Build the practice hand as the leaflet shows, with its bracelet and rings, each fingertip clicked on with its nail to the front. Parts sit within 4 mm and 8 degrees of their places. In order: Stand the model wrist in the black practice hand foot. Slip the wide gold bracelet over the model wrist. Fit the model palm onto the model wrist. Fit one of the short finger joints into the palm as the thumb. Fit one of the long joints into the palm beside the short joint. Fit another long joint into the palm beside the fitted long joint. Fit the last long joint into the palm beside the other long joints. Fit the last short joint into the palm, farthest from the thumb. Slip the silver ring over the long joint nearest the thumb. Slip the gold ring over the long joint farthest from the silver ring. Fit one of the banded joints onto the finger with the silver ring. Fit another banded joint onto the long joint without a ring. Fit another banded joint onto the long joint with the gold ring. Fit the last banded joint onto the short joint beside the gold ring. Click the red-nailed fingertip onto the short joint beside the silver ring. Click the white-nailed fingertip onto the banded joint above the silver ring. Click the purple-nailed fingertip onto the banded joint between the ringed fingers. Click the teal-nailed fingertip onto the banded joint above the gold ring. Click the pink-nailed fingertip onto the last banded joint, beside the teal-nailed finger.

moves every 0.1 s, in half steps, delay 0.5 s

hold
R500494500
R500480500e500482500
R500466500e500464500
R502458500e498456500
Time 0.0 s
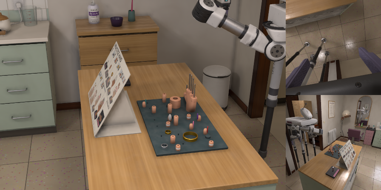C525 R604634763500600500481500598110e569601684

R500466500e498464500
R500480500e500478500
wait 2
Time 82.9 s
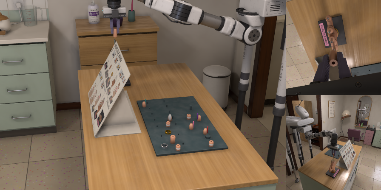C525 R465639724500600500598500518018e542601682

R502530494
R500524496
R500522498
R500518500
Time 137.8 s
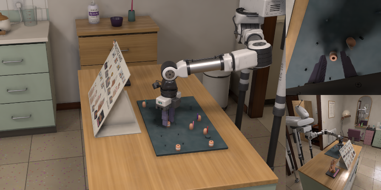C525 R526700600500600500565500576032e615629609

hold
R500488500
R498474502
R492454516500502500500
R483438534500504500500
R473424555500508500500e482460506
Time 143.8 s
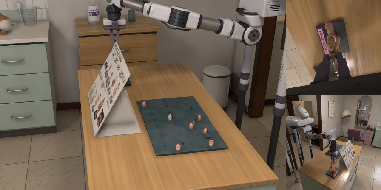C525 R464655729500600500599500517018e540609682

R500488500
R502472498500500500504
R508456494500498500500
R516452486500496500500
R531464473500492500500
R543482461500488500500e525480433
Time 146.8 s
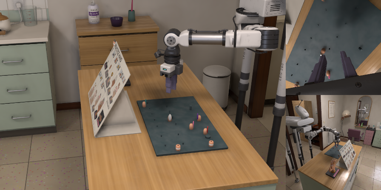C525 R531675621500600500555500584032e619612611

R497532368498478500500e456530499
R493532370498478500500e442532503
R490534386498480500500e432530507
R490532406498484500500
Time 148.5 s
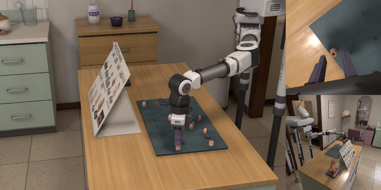C525 R533695556500600500517500598032e603630612

R500508500
hold
hold
hold
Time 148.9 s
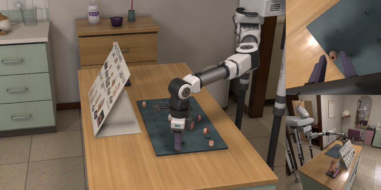C525 R533700556500600500517500598032e603633612

hold
hold
R500488502
R498474506
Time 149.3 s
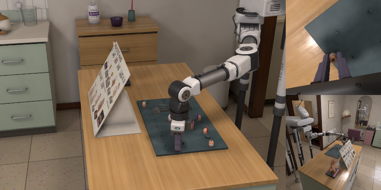C525 R533701556500600500518500598017e603633612

R489454524500506500500
R481440548500512500500e522458498
R470428573500516500500e522450498
R466424591500518500500e518448500
R462422599502520500500e510450504
R462424599502520500500
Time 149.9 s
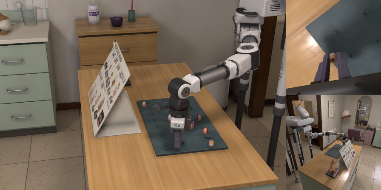C525 R532698557500600500518500598016e604632612

R460424599502520500500
R458424601502522500500e482458512
R460422601500522500500e476456513
R460424601500520498500e472458517
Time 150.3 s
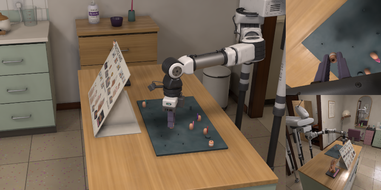C525 R526683573500600499530501596016e608623611

R458432603502520500500e466464519
R458440607502522500500e462466521
R456448611500524500500e456472523
R454452613500524500500e449474527
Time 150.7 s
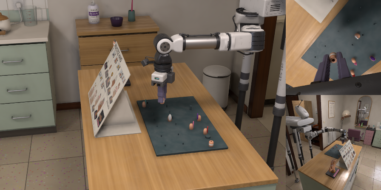C525 R518667593500600500544500590016e606614613

R454454615500524500500e445476531
R456454615502524500500e441476535
R456454613500524500500e439478539
R454456613500524500500e435480545
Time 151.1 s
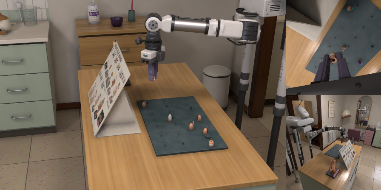C525 R509653615500600500557500582016e600606616

R454456615500524500500e433480551
R454460617500524500500e433480557
R454470617500524500500e431486563
R451482619500526500500e431494567
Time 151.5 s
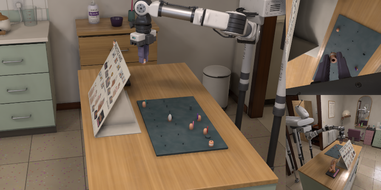C525 R499644639500600500570500571016e589600623

R451492621502526500500e430500571
R451498623502526500500e430504577
R451500623500526502500e434506583
R451506621500526502500e436508589
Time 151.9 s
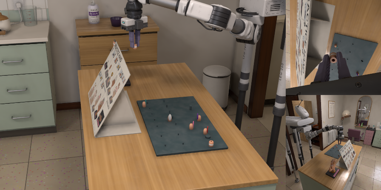C525 R490635663500600500581500558016e575596633

R451516619500524502500e440516593
R454528615500524500500e448522593
R458536603500520500500e454526589
R466534585500518502500e466522573
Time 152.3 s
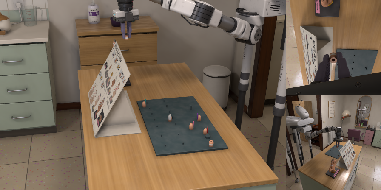C525 R480633688501600500591499542016e560596648

R477524558500512502500
R485514532500508502500
R492508514
R498504506
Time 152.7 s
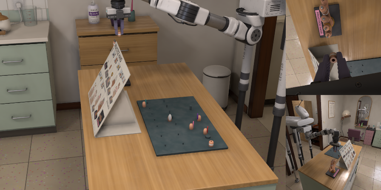C525 R469638715501600500597499524016e545600672

R500500502
hold
hold
R500512498
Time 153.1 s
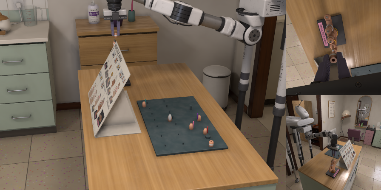C525 R465642723500600500599500517016e542603680

R500522496
R500528496
R500526496
R500522498
R500518500
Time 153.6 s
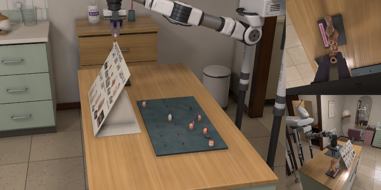C525 R465642724500600500599500517016e542603680

hold
hold
R500500500
hold
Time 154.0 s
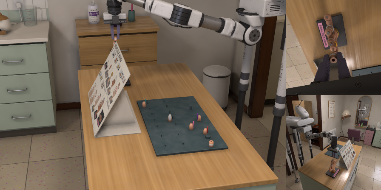C525 R465647723500600500599500517016e542605678

R500502500
R500508500
R500514500
R500524500e500504494
R500530500
R500526500
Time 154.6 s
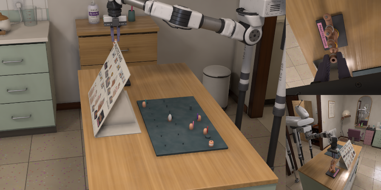C525 R465649723500600500599500517016e542606677

R500518500500500500512
R500508500
R500504500
hold
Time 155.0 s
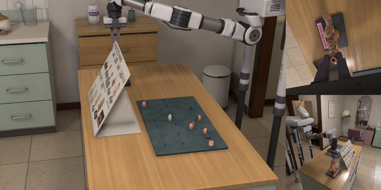C525 R465652723500600500599500517016e541607677

hold
hold
hold
hold
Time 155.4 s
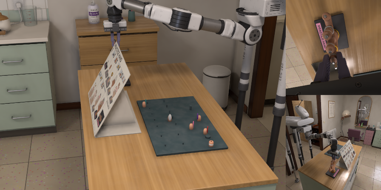C525 R465656723500600500598500517016e541609676

R500488500
R502474498500500500504
R508458494
R514452486500496500500
R529464471500492500500e521474460
R545484455500488500500e529476435
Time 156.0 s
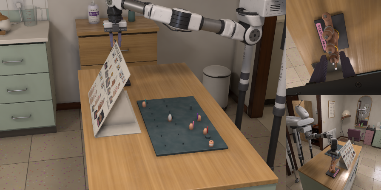C525 R465656723500600500598500517028e541609676

R557502441500486500500e540486413
R565514433502486498500e548494405
R576524420502482498500e560498395
R584530410500480498500e574500392
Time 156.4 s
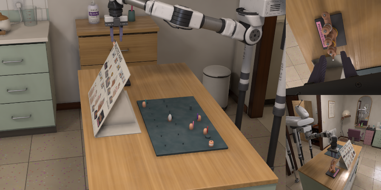C525 R467648721500600500598500519032e542606675

R586532404500478500500e582502396
R586532400500478500500e588506402
R584532398500478498500e594506410
R582532398500478498500e598506420
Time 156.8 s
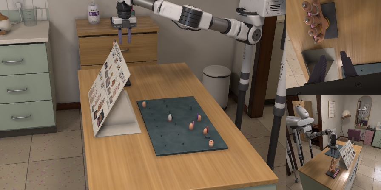C525 R479649709500600500596500528032e550602659

R580532398500476498500e600510430
R578532396500476498500e603512438
R574532394500478498500e605514446
R572532394500478500500e607514454
